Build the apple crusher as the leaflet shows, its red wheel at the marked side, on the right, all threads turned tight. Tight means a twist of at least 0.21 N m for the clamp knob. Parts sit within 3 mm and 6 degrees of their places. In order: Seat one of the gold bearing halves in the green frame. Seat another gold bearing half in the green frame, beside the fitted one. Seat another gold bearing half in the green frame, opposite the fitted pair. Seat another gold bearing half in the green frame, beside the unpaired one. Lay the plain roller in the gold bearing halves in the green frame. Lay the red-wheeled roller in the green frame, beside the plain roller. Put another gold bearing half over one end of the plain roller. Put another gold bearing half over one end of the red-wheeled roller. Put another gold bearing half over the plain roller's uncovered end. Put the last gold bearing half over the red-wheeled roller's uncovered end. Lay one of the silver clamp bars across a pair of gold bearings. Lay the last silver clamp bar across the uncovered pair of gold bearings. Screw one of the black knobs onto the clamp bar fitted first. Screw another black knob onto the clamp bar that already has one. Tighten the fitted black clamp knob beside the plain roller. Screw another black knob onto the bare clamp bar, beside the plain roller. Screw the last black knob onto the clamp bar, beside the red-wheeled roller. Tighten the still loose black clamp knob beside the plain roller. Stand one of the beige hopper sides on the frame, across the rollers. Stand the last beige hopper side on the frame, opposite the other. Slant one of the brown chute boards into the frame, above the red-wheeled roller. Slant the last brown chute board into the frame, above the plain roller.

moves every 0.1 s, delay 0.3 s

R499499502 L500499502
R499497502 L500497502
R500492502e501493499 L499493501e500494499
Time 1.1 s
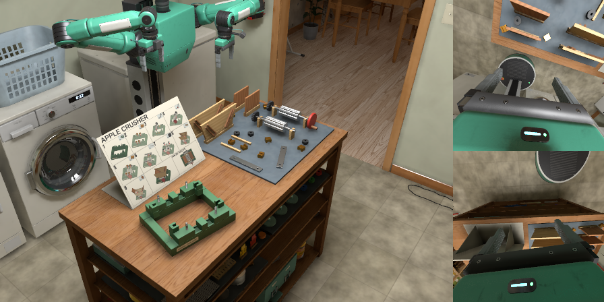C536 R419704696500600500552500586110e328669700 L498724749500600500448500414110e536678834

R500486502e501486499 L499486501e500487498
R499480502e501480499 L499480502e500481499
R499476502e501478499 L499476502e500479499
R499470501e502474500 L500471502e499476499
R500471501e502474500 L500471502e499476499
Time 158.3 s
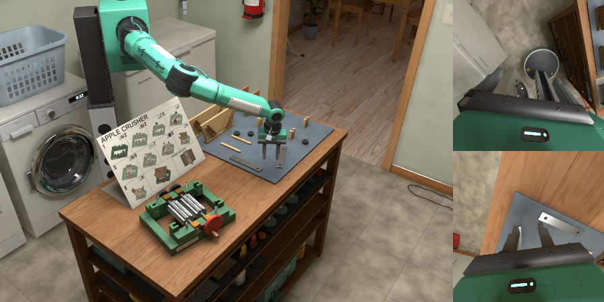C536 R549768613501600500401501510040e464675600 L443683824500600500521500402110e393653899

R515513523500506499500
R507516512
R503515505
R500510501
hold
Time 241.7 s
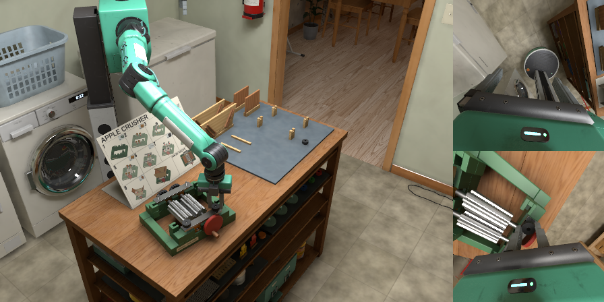C536 R491763530501600500595500468028e424666581 L443683824500600500522500402110e394654899

R498499501500561500500
R498499501500561500500
R498499501500562501500
R498499501500561501500
R498499501500561500500
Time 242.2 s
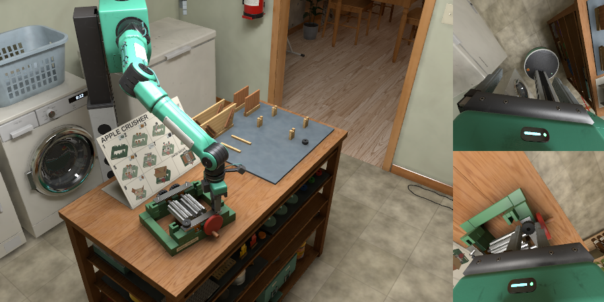C536 R491763530501600500514500401028e424666581 L443683824500600500521500402110e394654899

R498499501500561500500
R498499501500561500500
R498499501501561500500
R498499501501561500500
R498499501500561500500
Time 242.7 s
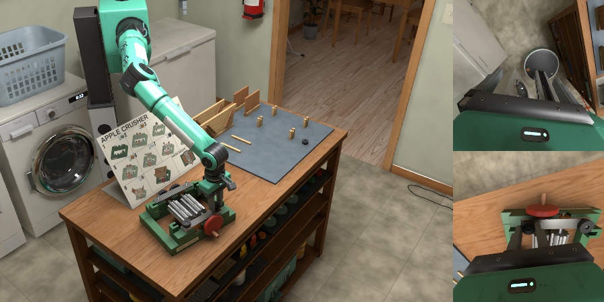C536 R491763530500600499418500443028e425666582 L443683824500600500521500402110e394654899

R498499501500561500500
R498499501500561500500
R498499501500561500500
R498499501500561500500
R499499501501561500500e500505500 Le501499500
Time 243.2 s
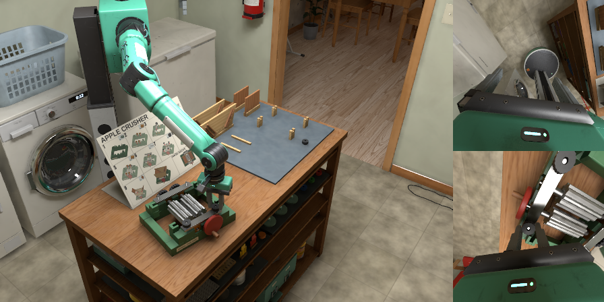C536 R490763530501600500412501547028e425665582 L443683824500600500521500402110e394654899

R499499501501561500500
R499499501501556500510
R498499501501536500500
R499498501501514500500
hold
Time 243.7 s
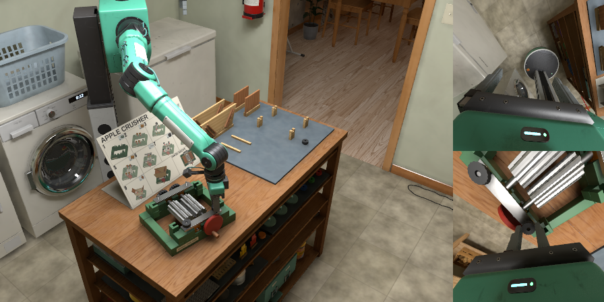C536 R490763530501600499502501600029e425666582 L443683824500600500521500402110e394654899

R499498501500500500500
hold
hold
hold
R499499501500475500500
R499499501500451500500
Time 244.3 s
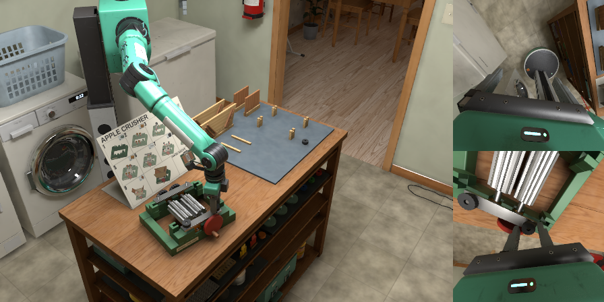C536 R490763530500600500524500597038e425666582 L443683824500600500521500402110e394654899

R499499501500440500500
R499499500499440499500
R499499501500439499500
R498498501500439500500
R499498501500438500500
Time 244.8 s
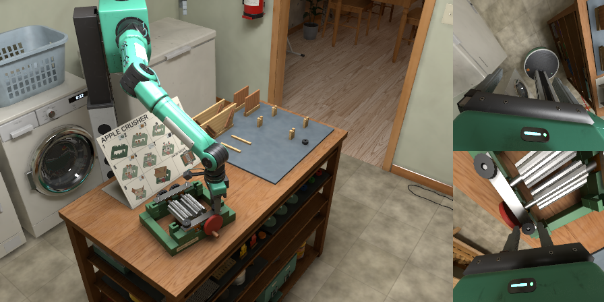C536 R491764530500600500449500586038e425666582 L443683824500600500521500402110e394654899

R499499500500439499500
R499499501500439499500
R499499501499439499500
R499498501499439499500
R499498500500440500500
